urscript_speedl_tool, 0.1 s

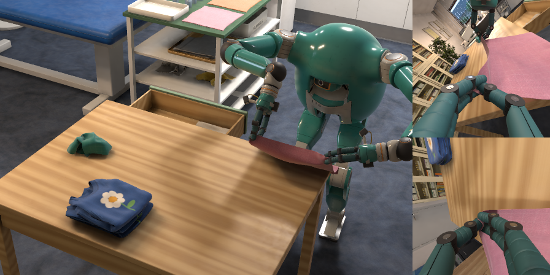R 188 1057 1625, -31 71 -63, 32 71 63, 0, tips 0 -5 146, 12 2 146, -12 5 148. L 419 1060 1508, -95 29 15, 32 71 63, 0, tips 0 1 144, 12 1 145, -12 -5 148. Base. Camera 1978, 1 55 84, 100 -2 0

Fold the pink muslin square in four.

speedl(in_tool([-0.001, -0.016, 0.033, 0.00, 0.00, 0.00]), a=5) # right
rq_move(254) # right
set_thumb([0.000, 0.000, 0.000]) # right
set_index([0.000, 0.000, 0.000]) # right
set_middle([0.000, 0.000, 0.000]) # right
speedl(in_tool([-0.031, -0.013, 0.015, 0.00, 0.00, 0.00]), a=5) # left
rq_move(255) # left
set_thumb([0.000, 0.000, 0.000]) # left
set_index([0.000, 0.000, 0.000]) # left
set_middle([0.000, 0.000, 0.000]) # left
set_base([0.000, 0.000, 0.00])
